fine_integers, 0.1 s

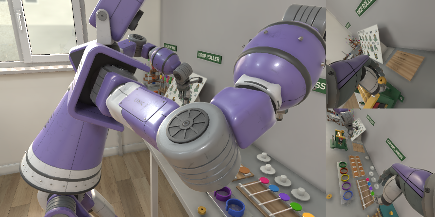R 422 -349 393, 0 0 -100, 76 64 0, 37, tips 15 21 124, 23 73 125, 6 73 125, -10 40 66. L 483 294 187, 1 0 -100, -46 -89 0, 19, tips 15 -30 124, 24 -64 125, 5 -64 125, -10 -42 56. Base. Camera -26 -740 592, 32 88 -35, 94 -34 1
42208,-34900,39312,13218,28442,-10,3717,1456,2091,12431,2347,7317,12528,584,7300,12481,-982,4034,6598,48278,29439,18653,30484,-7512,141,1872,1475,-3025,12386,2354,-6364,12549,547,-6429,12499,-1000,-4230,5646,0,0,0

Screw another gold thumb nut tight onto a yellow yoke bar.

42187,-34877,39375,13211,28431,-26,3747,1471,2119,12426,2342,7252,12524,583,7351,12491,-980,4022,6584,44209,34155,20641,31028,-5126,21,392,1620,-4628,11888,2244,-5468,12245,542,-5693,12231,-997,-4191,5669,6,5,1
